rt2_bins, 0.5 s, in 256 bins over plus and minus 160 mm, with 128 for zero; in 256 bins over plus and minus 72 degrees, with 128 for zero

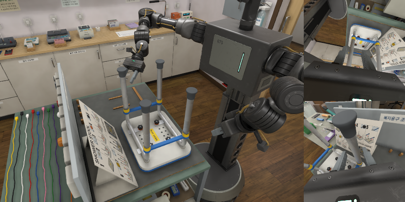R 564 -272 331, 74 45 -50, 52 -86 0, 48. L 460 271 358, -9 -57 -82, 99 -16 0, 45. Base. Camera 937 553 876, -43 -67 -61, -84 54 -1

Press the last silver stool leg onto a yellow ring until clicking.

0 102 113 143 128 128 128 145 128 128 128 128 128 128 150 128 128 128
